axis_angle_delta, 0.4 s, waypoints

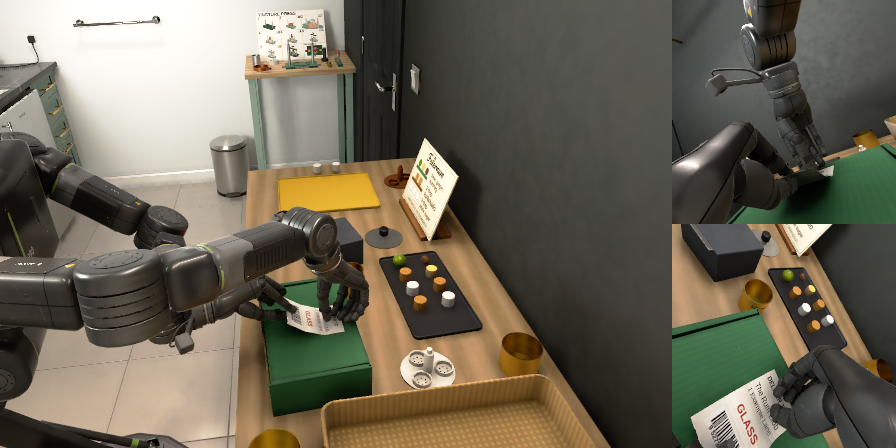R 593 -197 96, -21 -10 -97, 87 44 -23, 7, tips 15 34 124, 21 55 125, 4 58 124, -13 60 122, -27 62 110. L 512 -189 118, 81 -6 -59, -59 -18 -79, 0, tips 15 -38 125, 17 -49 125, 6 -45 63, -10 -43 56, -22 -42 51. Base. Camera 428 -911 731, 21 83 -51, 97 -26 -3

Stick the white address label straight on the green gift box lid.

right position: -0.2 -0.1 -0.8; rotation: -0.53 0.85 0.01 0.7; gripper: 1.6; thumb: 0.0 0.0 0.0; index: 0.1 1.2 0.3; middle: 0.0 0.5 0.3; ring: 0.0 0.0 0.0; little: 0.0 0.0 0.0
left position: 0.0 0.0 0.0; gripper: 0.5; thumb: 0.0 0.9 -0.1; index: -0.2 -1.2 0.1; middle: 0.0 0.1 0.3; ring: 0.0 0.2 0.2; little: 0.1 0.1 0.1
base: 0.0 0.0 0.0
